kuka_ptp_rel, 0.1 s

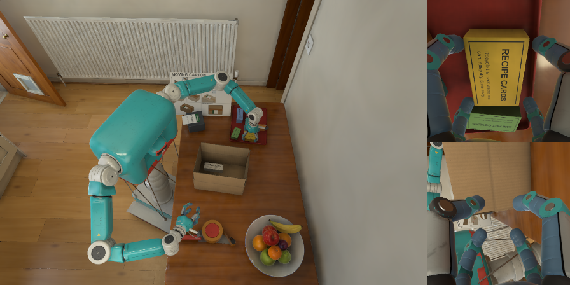R joints 29 59 -33 102 129 -57 151, 425 -182 911, 1 94 -34, -70 -24 -67, 44, tips 0 -29 124, 29 0 123, 0 28 123, -29 0 124. L joints 61 70 -74 78 -89 70 -12, 497 460 787, 0 -1 -100, 85 -53 0, 93, tips 0 53 123, 54 0 123, 0 -54 123, -54 0 123. Torso joints 405. Base. Camera 682 -514 2129, -23 50 -83, 90 44 1

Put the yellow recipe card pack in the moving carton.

R: GRIP(43.6)
L: PTP_REL {A1 0.00, A2 -0.25, A3 -0.02, A4 -0.40, A5 0.01, A6 -0.02, A7 -0.17}
L: GRIP(79.9)
L: SET_index({index_x 2.1, index_y 0.0, index_z 0.0})
L: SET_middle({middle_x 0.0, middle_y -3.1, middle_z 0.0})
L: SET_ring({ring_x -2.1, ring_y 0.0, ring_z 0.0})
